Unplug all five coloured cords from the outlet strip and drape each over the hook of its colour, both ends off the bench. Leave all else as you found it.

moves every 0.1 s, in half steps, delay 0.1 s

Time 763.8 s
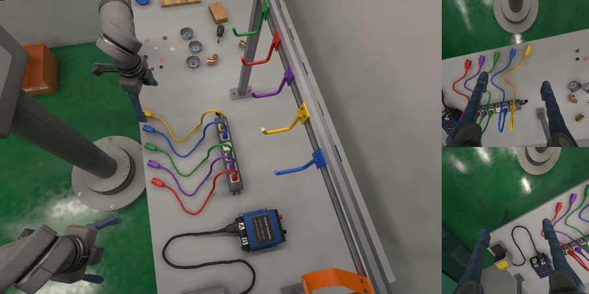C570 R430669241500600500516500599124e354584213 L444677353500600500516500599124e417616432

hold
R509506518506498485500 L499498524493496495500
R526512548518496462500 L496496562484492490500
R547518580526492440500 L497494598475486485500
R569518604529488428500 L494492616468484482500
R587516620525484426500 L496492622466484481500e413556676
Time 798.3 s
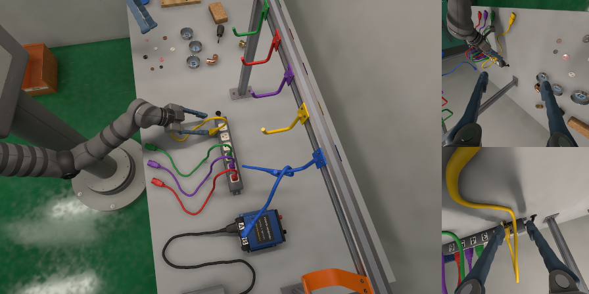C570 R489719353576563515494484599052e369707307 L441671424547571447497561579124e340629505

R487506500
hold
hold
R500500500500500500460
R501500502500500500460
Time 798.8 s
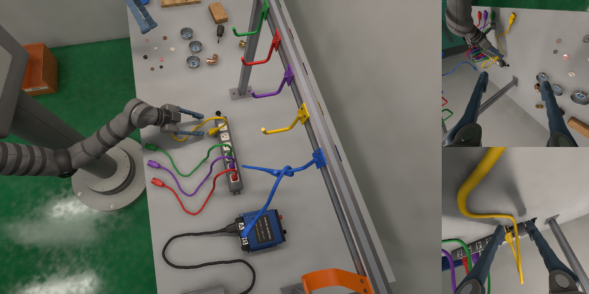C570 R486720352575564515497481598052e367708308 L441671424547571447497561579124e340629505

R500500500500500500460
R500500500500500500460
R500500500500500500474
hold
hold
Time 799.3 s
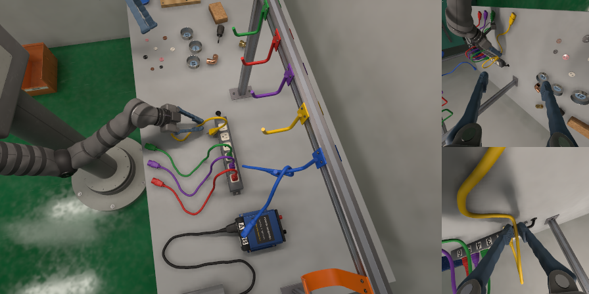C570 R486720353575564515497481598012e367708308 L441671424547571447497561579124e340629505

hold
hold
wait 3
R469476494493496498500
R442452488485492494500
R426432485478488489500
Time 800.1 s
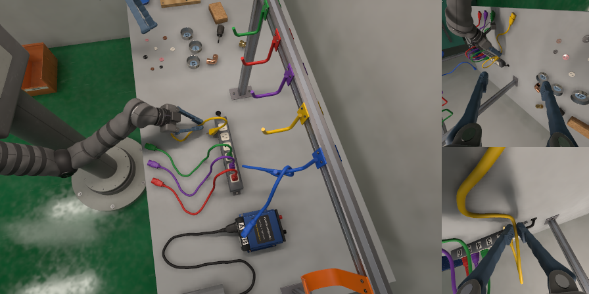C570 R485720352575564514497482598006e366708308 L441671424547571447497561579124e340629505

R433422484473486489500
R452414488469486487500
R468406492466484486500e512496498
R481402495465482485500
R489400496462482485500
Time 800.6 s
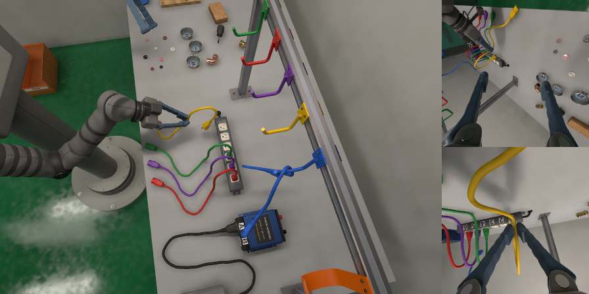C570 R473704350579560511486501599006e361710308 L441671424547571447497561579124e340629505

R495404497465482485500
R496410495465484485500
R501414492466484486500
R503414487466482486500e548482487
R505416483465482485500
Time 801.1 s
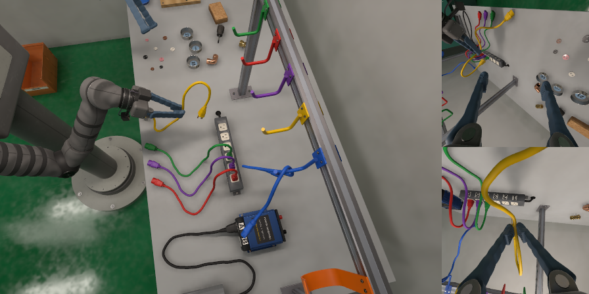C570 R472684349584553506476527593006e369707308 L441671424547571447497561579124e340629505

R506418479465482485500
R510420474463482483500
R511420473463482483500
R515422467462480485500
R517422463462480485500e557468443
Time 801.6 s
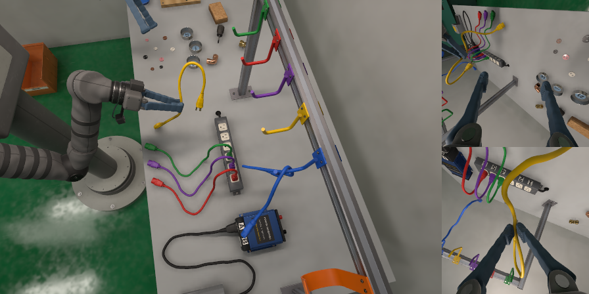C570 R473668344589545505469553579006e379703303 L441671424547571447497561579124e340629505

R520424461461480483500e557466433
R520426458462480482500
R520430458463480483500
R522432457463482483500
R522432457465482485500
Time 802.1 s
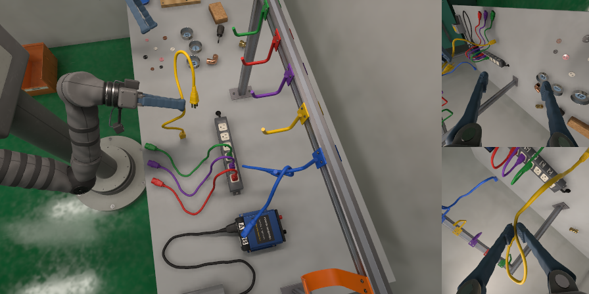C570 R477652337593536507467575557006e390696291 L441671424547571447497561579124e340629505

R520436461467482485500
R513454471476486489500
hold
hold
R502496499
